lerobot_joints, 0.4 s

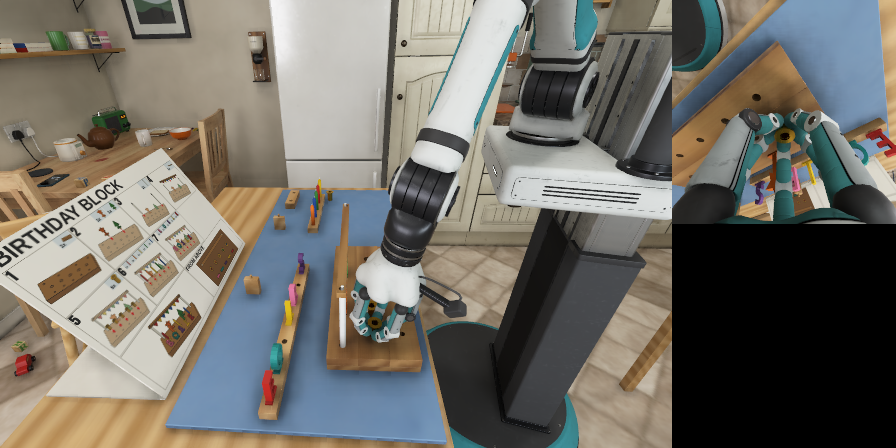R joints -61 39 108 -20 27 65, 358 456 58, 20 4 -98, 95 22 21, 11, tips 0 -14 146, 14 -5 147, 8 11 146, -8 10 146, -13 -5 147. Torso joints 766. Base. Camera 311 825 473, 25 -83 -51, -96 -27 -2
{"j1.pos": -60.8, "j2.pos": 38.9, "j3.pos": 107.9, "j4.pos": -19.9, "j5.pos": 26.5, "j6.pos": 65.3, "grip.pos": 7, "thumb_x.pos": 0.0, "thumb_y.pos": -14.5, "thumb_z.pos": 146.4, "index_x.pos": 13.5, "index_y.pos": -4.6, "index_z.pos": 147.1, "middle_x.pos": 8.3, "middle_y.pos": 11.3, "middle_z.pos": 146.3, "ring_x.pos": -7.8, "ring_y.pos": 9.8, "ring_z.pos": 146.5, "little_x.pos": -12.8, "little_y.pos": -4.6, "little_z.pos": 147.0, "t1.pos": 765.6, "forward.pos": 0.0, "left.pos": 0.0, "turn_left.pos": 0.0}

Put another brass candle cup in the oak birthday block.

{"j1.pos": -60.7, "j2.pos": 39.2, "j3.pos": 107.8, "j4.pos": -20.0, "j5.pos": 26.3, "j6.pos": 65.4, "grip.pos": 0, "thumb_x.pos": 0.0, "thumb_y.pos": -12.4, "thumb_z.pos": 145.3, "index_x.pos": 9.5, "index_y.pos": -3.6, "index_z.pos": 145.1, "middle_x.pos": 6.3, "middle_y.pos": 10.3, "middle_z.pos": 145.3, "ring_x.pos": -5.8, "ring_y.pos": 7.9, "ring_z.pos": 145.5, "little_x.pos": -8.8, "little_y.pos": -3.6, "little_z.pos": 145.0, "t1.pos": 765.6, "forward.pos": 0.0, "left.pos": 0.0, "turn_left.pos": 0.0}
